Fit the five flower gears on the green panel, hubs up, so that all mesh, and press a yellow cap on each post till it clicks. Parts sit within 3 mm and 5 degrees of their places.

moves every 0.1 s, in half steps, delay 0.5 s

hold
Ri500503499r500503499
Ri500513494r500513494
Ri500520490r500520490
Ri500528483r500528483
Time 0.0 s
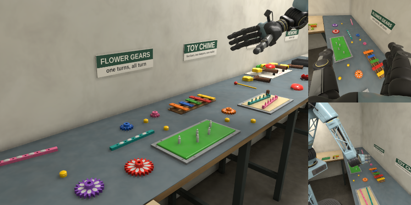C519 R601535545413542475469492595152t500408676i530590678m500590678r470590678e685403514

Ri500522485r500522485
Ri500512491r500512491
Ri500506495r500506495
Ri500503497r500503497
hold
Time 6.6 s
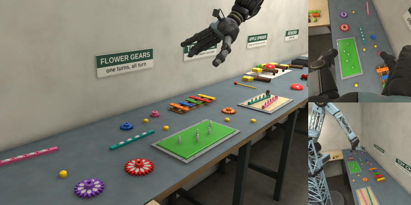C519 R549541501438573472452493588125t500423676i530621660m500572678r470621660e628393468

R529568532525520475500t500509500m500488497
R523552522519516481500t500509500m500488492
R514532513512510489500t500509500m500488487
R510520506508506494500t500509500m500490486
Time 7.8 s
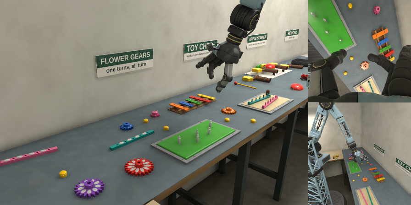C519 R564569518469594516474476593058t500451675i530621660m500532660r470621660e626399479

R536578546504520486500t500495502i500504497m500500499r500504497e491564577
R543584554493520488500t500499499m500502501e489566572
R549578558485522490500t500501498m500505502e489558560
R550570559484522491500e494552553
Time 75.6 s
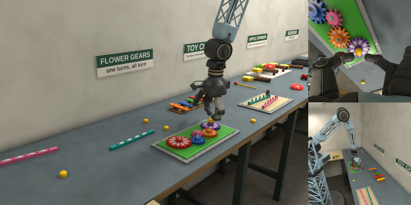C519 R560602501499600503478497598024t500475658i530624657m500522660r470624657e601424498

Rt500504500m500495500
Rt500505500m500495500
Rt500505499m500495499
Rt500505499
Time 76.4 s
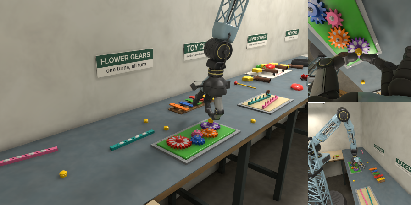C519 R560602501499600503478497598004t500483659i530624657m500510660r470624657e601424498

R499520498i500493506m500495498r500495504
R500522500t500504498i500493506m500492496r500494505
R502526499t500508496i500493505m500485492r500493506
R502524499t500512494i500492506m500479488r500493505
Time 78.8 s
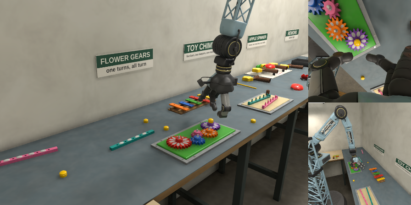C519 R567598503495600507480492598034t500470658i530623658m500527660r470624657e600417491

R533500512506504503500t500501500i500502498m500499500r500501500e568506547
R534498513507504505500t500503499i500502498m500495498r500498502e567506544
R533498512507502505500t500500501i500505496m500501501r500502498e560504536
R532500510507502505500r500501499e555506530
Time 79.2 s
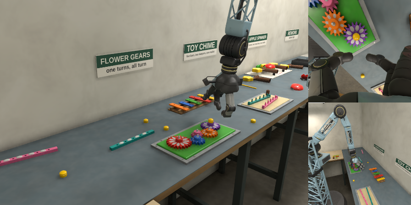C519 R572598505493599510482489598034t500470658i530623659m500527660r470624657e602416491

R535500511505504504500
R557500522500506500500i500504496
R584502534495508496500
R600506539491510491500m500501500
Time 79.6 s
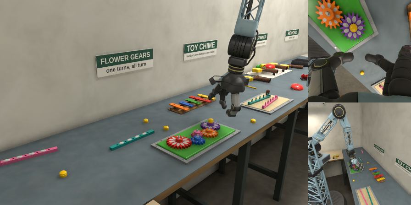C519 R577598507491599514485485598029t500472657i530620662m500525659r470624658e611417497

R599508538484510488500i500504496e483490484
R587518535483508489500
R573536534484508491500
R559554525487506493500
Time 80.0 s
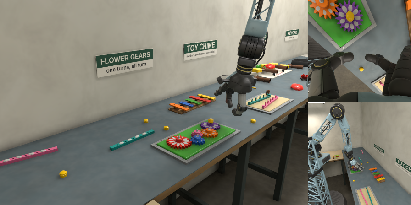C519 R585598510489598518488481597030t500472658i530623659m500525660r470624657e621418502

R533556514
R512544505
hold
R497506499
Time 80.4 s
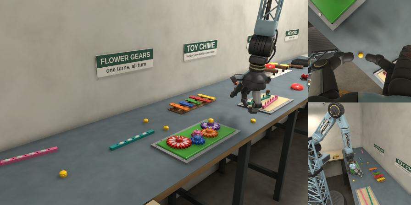C519 R604600517496600509493491599031t500472658i530621660m500526660r470624657e622416501

hold
hold
R499504503
R499512503
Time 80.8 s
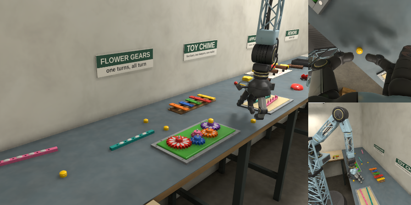C519 R613610521499600503495497600031t500472658i530622660m500526660r470624657e621425509

R501526502
R500534500t500502500i500503497m500498500
R500526500t500505500m500495500
R500514500
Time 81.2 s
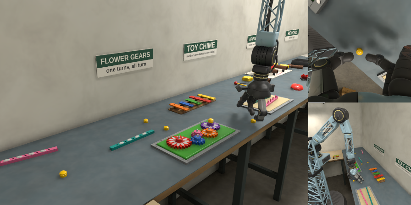C519 R612611521499600503495497600031t500472658i530622660m500526660r470624657e622426510

Rt500504500m500495500
Rt500503500m500495500
Rt500503500m500495500
Rt500503500m500495500
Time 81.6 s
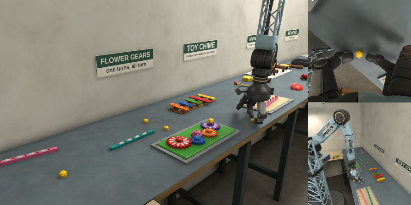C519 R612615521500600503495497600031t500472658i530621660m500526660r470624657e624431514

Rt500499500m500499500
Rt500501499i500503498m500497498r500498502
Rt500503498i500499501m500494497r500494505
R500502500t500504498i500494505m500494496r500493506
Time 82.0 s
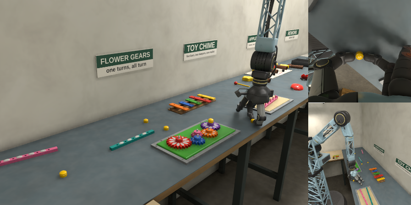C519 R612617521499600503495497600021t500476658i530621661m500520660r470624657e625432516

R500502500t500505498i500492506m500493497r500492506
R500486500t500509497i500492506m500488494r500492506
R500460500t500513494m500481490r500492506
R490430494503498501500t500514494i500492505m500480489r500492505
R471412484508492502500t500511495i500492505m500484492r500492505
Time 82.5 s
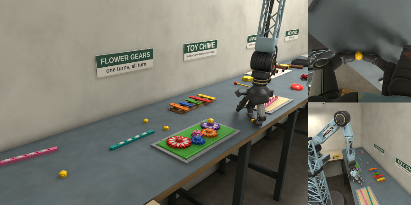C519 R612617521499600503495497600018t500476657i530622660m500517660r470622659e625432516

R452418474512484505500t500508496i500492505m500487494r500492505
R437442463516478505500t500509495i500492505m500485492r500492505
R428466459517476507500t500511495m500482491r500492504
R419482455521472509500t500512494i500496502m500480489r500493503
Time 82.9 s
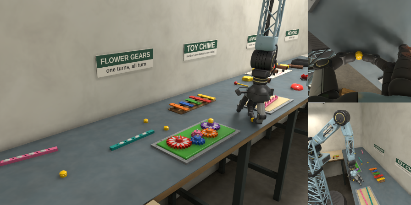C519 R613614521499600503495497600015t500478657i530613667m500516659r470613666e624429513

R414488449521470514500t500513493m500478488r500494502
R412492445518470513500m500479487r500496502
R411496443512470510500i500498500e480524518
R415502443500470500500i500498501e456516503
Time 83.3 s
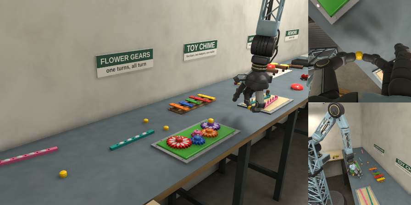C519 R602598515495599513484487598015t500478657i530602673m500516659r470602673e625415500

R422506447489472492500i500497501e440504485
R430504454484476488500i500497501e433496472
R439504458486480487500e435496467
R449502464487482489500e439496467
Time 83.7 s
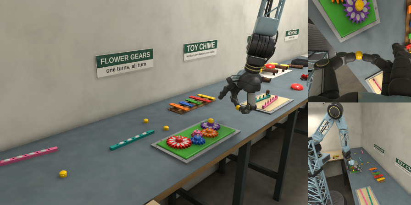C519 R588595507486596523469474591014t500478658i530599675m500516660r470595676e628417503

R452504465490482490500e435496462
R453506466490484490500e442502472
R456508465492484489500e464516497
R460508467493486490500e490530528
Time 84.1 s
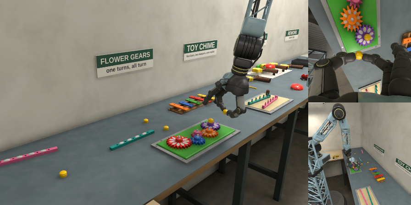C519 R572596496486598516451479584014t500478658i530596676m500516660r470594676e616419501

R471520475494488492500e492540536
R482530483494492494500e481538528
R491526491
hold
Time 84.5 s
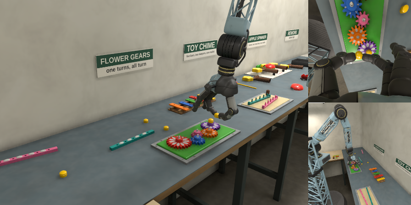C519 R562597489492599508439489579014t500478658i530595676m500516660r470594676e604419495

hold
hold
R500500500
R501504502
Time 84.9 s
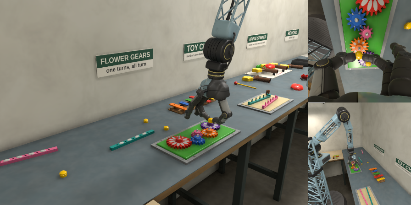C519 R556601484498600503433496574014t500478658i530595676m500516660r470594676e600425500

R499508503
R498514505
R497516504
R500514500
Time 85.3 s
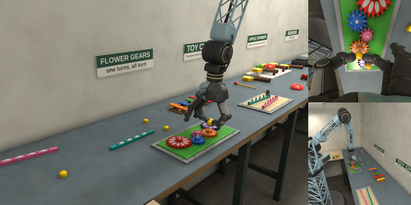C519 R555602483498600503432497574014t500478658i530595676m500516660r470594676e599426500

R501512497
R502508499
hold
hold
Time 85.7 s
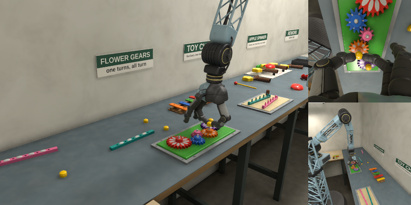C519 R555604484498600503432497574014t500478658i530595676m500516660r470594676e598428501

R500500500
hold
Rt500510495m500484491
R500500500t500504498m500494497
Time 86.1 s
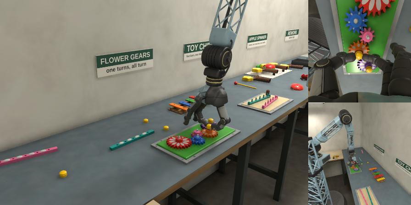C519 R555606484498600503432497574014t500478658i530595676m500516660r470594676e597430502

R500502500t500499500m500499500
R500504500m500501500
Rt500499500
Rt500499499m500500499
R500498500t500497500m500502500
Rt500494500i500510495m500507499r500510495
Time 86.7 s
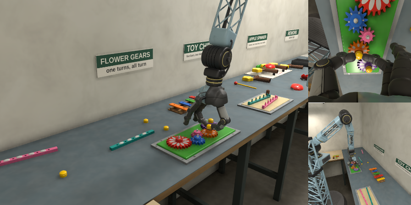C519 R555606484498600503432497574015t500478658i530595676m500517660r470594676e596430502

R500496500i500519489m500507500r500517491
R500488500t500498500i500520488m500504500r500517490
R500480500t500501500i500518488r500516489
R502478499i500513491r500514489
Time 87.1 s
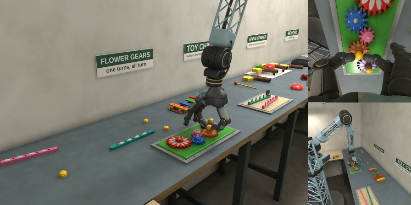C519 R555607484498600503432497574020t500476658i530595676m500518660r470594676e596430502

R502482499i500508494r500511492
R500488500i500504496r500507495
Rr500503497
Ri500501499
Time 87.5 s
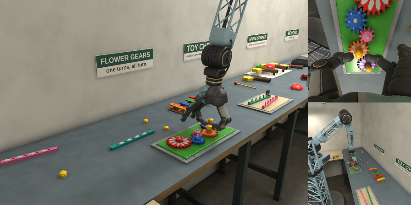C519 R555605484498600503432497574029t500472658i530613666m500524660r470610668e597429501

Rt500501500m500499500
Rt500505500m500495500
hold
Rm500495500
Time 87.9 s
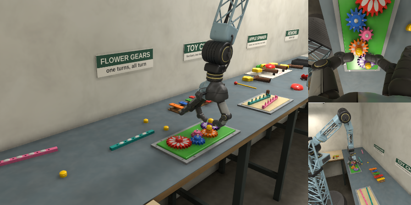C519 R555602484498600503432497574028t500473657i530623659m500524660r470624658e599426500

Rt500503500m500495500
Rt500503500m500495500
Rt500503500m500495500
Rt500504500m500495500
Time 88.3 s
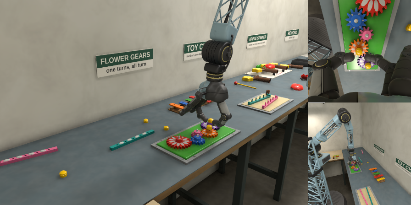C519 R555602484498600503432497574021t500476658i530623659m500521660r470619662e599426500

Rt500504500m500495500
Rt500504500m500495500
Rt500504500m500495500
Rt500505500m500496500
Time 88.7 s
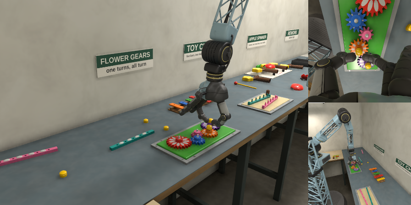C519 R555602484498600503432497574014t500479658i530623659m500516660r470619662e599427500

Rt500505500m500497500
Rt500505499
Rt500505500
R500504500t500502498i500500499m500496498r500504496
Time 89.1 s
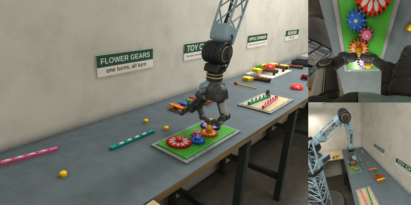C519 R555602484498600503432497574004t500483658i530623659m500510660r470619662e599427500

R500510500i500498502r500501499
R500516500t500501498i500497503r500500499
R500520500i500498502r500500499
R500522500t500504499m500493497
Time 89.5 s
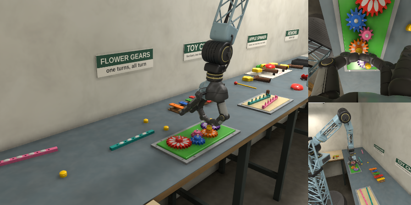C519 R555602484498600503432497574000t500487658i530623659m500508660r470619662e599427500

R500526500t500508497i500498502m500486493r500502498
R500526500t500513494i500496503m500479488r500501499
Ri500494504r500499501
Rt500512495i500494504r500499501
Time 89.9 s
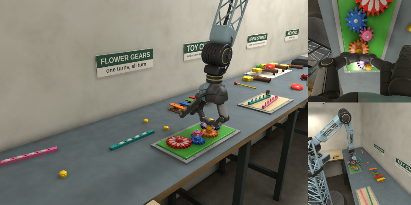C519 R555604484498600503432497574000t500488657i530619662m500507659r470615665e598428501

Ri500492505r500499501
Ri500492505
R501514502t500509496i500496503m500482491r500500499
R501504502t500499500i500506496m500497498r500507495
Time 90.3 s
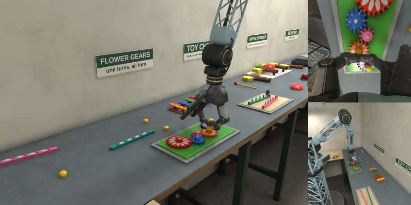C519 R555605484498600503432496574000t500489655i530615665m500507657r470611668e597429501

R499486503t500486503i500514490m500514502r500513490
R498464501t500481505i500516487m500521503r500512491
R481458508502508504500t500484504i500512490
R450472520505520509500i500507494r500505496
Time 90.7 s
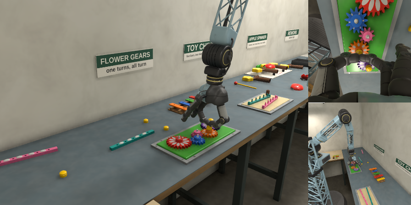C519 R555605484497600503432496574000t500489655i530606671m500507657r470609670e597429501

R420492533507528512500t500502499m500498500r500504496
R411498536508532514500t500501499m500499500
R411500536505532513500t500500499m500501500r500503497
R411500536501532506500m500502500r500505496
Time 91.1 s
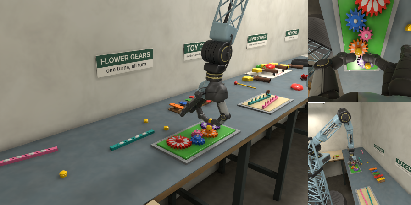C519 R555600484498600503433497574021t500476658i530619661m500521659r470620661e599426500

R408506540495532498500r500503497
R408512540491532491500r500503497
R419526534490530490500r500501499
R433544527493524490500
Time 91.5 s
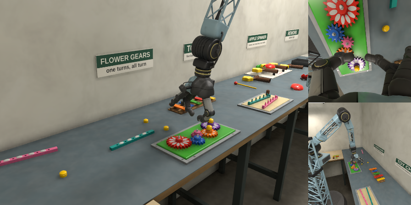C519 R540598490491599508449488585028t500473658i530624657m500524660r470621660e596425496

R455554517497516495500
R478552510
R495536503
hold
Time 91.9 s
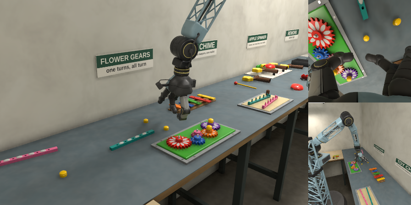C519 R522600498495600506469493595031t500472658i530625657m500526660r470624657e592434503

hold
R500498500500500500500
hold
hold
